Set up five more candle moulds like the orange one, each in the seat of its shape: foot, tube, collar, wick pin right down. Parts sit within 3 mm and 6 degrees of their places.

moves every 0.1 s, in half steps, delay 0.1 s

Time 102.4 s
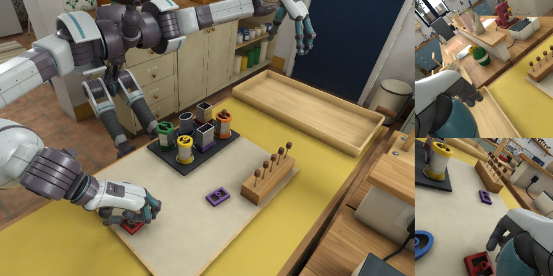C540 R463660352504600500599496516027t524525633i525591635m509554592e338615398 L576592491500600500437500577119t521514652i530370654m506370654e573588613

Ri501495500
Rt500502500i501495500
Rt500504500i500495500
Rt500504500i500495500
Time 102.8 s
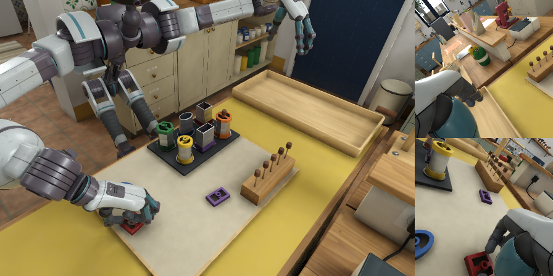C540 R463660352504600500599496516020t524529633i525584635m509554592e338615398 L576592491500600500437500577119t521514652i530370654m506370654e573588613

Rt500504500i500495500
Rt500503500i501495500
Rt500503500i501495500
Rt500503500i501495500
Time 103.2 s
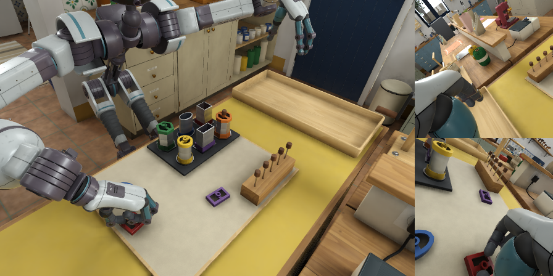C540 R463660352504600500599496516013t524533633i526579635m509554592e338615398 L576592491500600500437500577119t521514652i530370654m506370654e573588613

Rt500504500i500495500
Rt500504500i500495500
Rt500504500i501495500
Rt500504500i501495500
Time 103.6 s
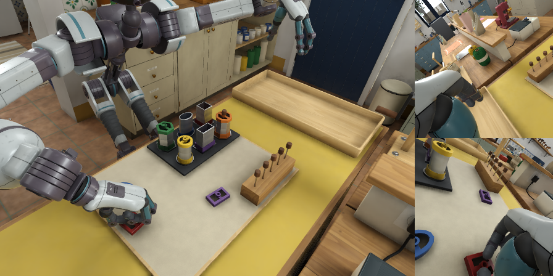C540 R463660352504600500599496516006t524537633i527572635m509554592e338615398 L576592491500600500437500577119t521514652i530370654m506370654e573588613

Rt500504500i501495500
Rt500504500i500495500
Rt500505500i500499500
Rt500502499i500498499
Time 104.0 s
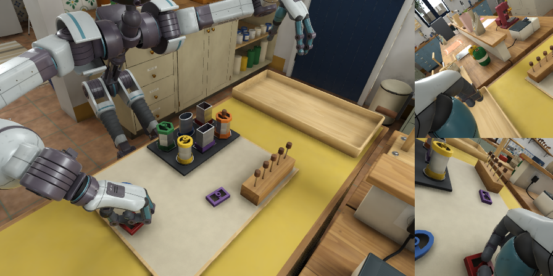C540 R463660352504600500599496516001t524540634i527569636m509554592e338615398 L576591491500600500437500577119t521514652i530370654m506370654e573588613

Rt501503498i501497498m500500497
R500500500i501496497m500499496
R500494500t500504498i501494497
R500482500t500505498m500500496
R501462502e500484500
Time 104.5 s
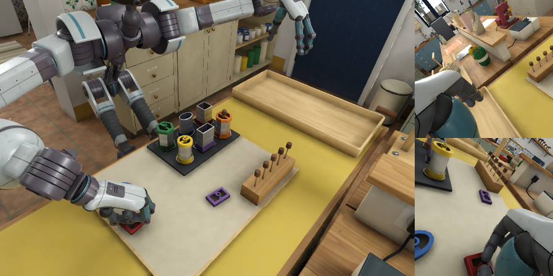C540 R463659352504600500599496516000t524540633i527569636m509553589e338615398 L576592491500600500437500577119t521514652i530370654m506370654e573588613

R503442507500502500500t500507498i501493497m500500496e500478500
R511420523t500507497m500500496e502472499
R519412542500502500500e504472499
R527416563t501506497i501494497m500500496e506474498
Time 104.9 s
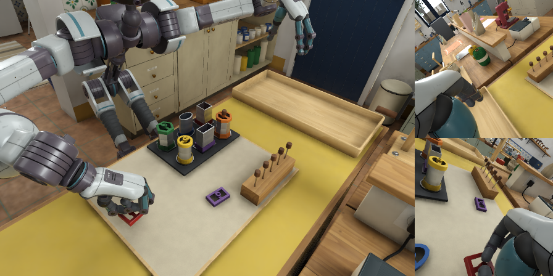C540 R465646355504600499599496515000t524540634i527568636m509554584e338609398 L576592491500600501437500577119t521514652i530370654m506370654e573588613

R532432576501502502500t501505498i501495497m500501497e507474497
R537450589501504502500t501506498i501495497
R540464596i501494497m500501498
R541476600500502500500t500507497
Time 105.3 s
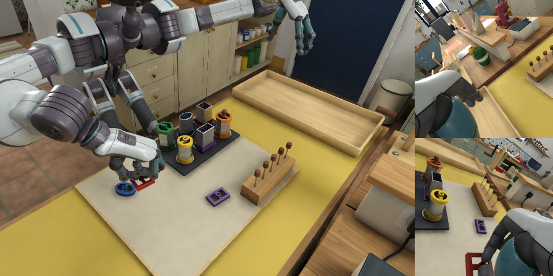C540 R473632374503600499599497513000t524541634i527568636m509555580e340605397 L576591491500600500437500577119t521514652i530370654m506370654e573589613

R541488600502502499500i502493496m500501499
R542494602502502499500t501507497e519490495
R542498602502502499500i501493496e521488494
R542500602e525486492
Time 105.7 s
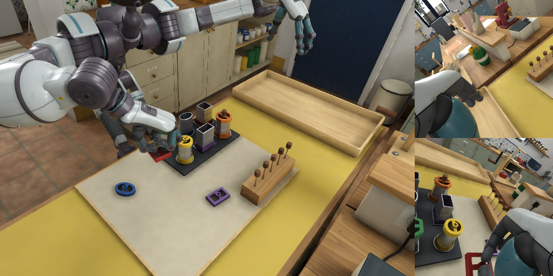C540 R481630396503600499599497511001t524541634i528567636m509556579e344603396 L576591491500600500437500577119t521514652i530370654m506370654e573588613

R542502602502502499500e535488491
R545500603502504499500e543484490
R544500601
R542502602500502500500
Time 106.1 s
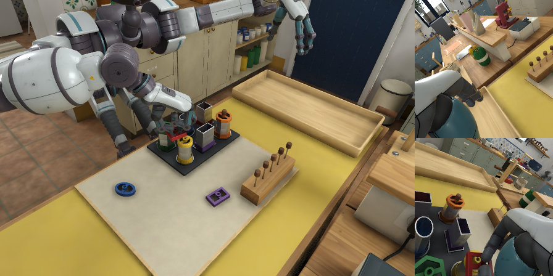C540 R489630414503600499600497509001t524540634i527567636m509556579e353600394 L576591491500600500437500577119t521514652i530370654m506370654e573588613

R542498602499502498500
R543500604e567480491
R542500602502502499500e572474493
R542500602502504499500e580472496
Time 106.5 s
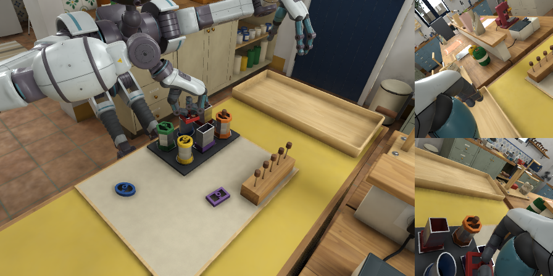C540 R498630436504600499600497508001t524540634i527567636m509556579e367596392 L576592491500600501437500577119t521514652i530370654m506370654e573589613

R541502600e583476498
R537506589500502500500
R530514570
R518516540
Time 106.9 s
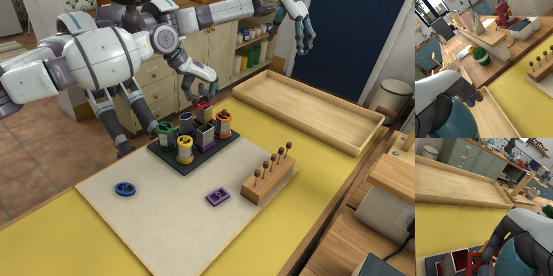C540 R507631457503600499600497505001t524540634i527567636m509556579e383592392 L576592491500600500437500577119t521514652i530370654m506370654e573589613

R507520517
R500512504
hold
R500500500
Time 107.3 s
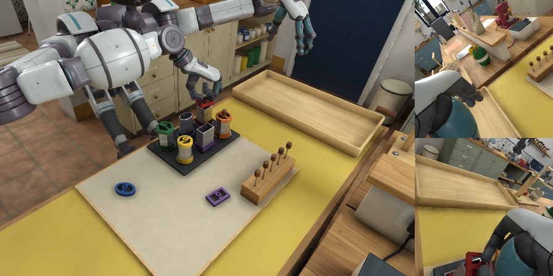C540 R507634459503600499600497505001t524540634i527567636m509556579e385593392 L576591491500600500437500577119t521514652i530370654m506370654e573589613

hold
hold
R502502499501488502500
R502502499500476506500
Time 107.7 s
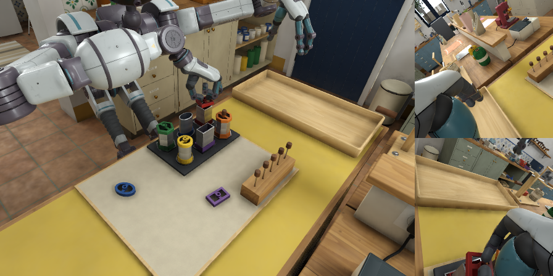C540 R508634459503600499600497508001t524540634i527567636m509556579e385594392 L576591491500600500437500577119t521514652i530370654m506370654e573589613

R504504500499470509500e513504499
R504502500499470509500
R503502501500470511500
R503502501502472510500
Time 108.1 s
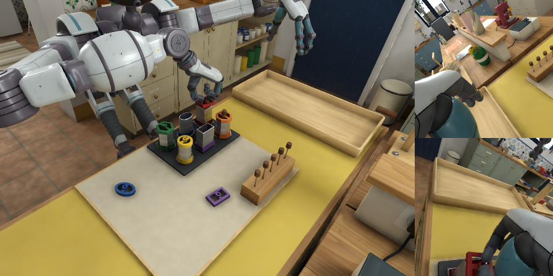C540 R508635459498600499596503527001t524540634i527567636m509556579e389595391 L576592491500600500437500577119t521514652i530370654m506370654e573589613

R503504501500482506500
R502508499501492502500
R499512498
R499514498e496502500
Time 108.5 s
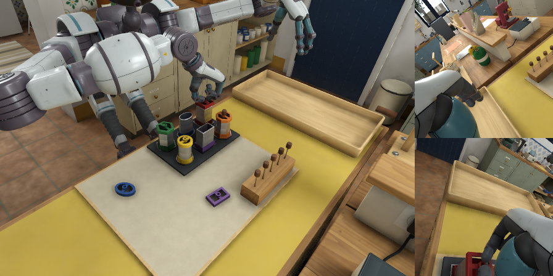C540 R508636460494600499592506538001t524540634i527567636m509556579e391597391 L576592491500600500437500577119t521514652i530370654m506370654e573589613

R500514500
R501512502
R498516501
R500518500
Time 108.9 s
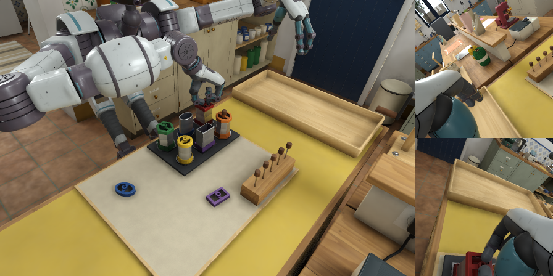C540 R508638460494600499592506538001t524540634i527567636m509556579e390597391 L576592491500600500437500577119t521514652i530370654m506370654e573588613

hold
R500512500
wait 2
R500508500t500504499i500497499
R500504500t500501500i500499500
R500502500t500499500i500501500
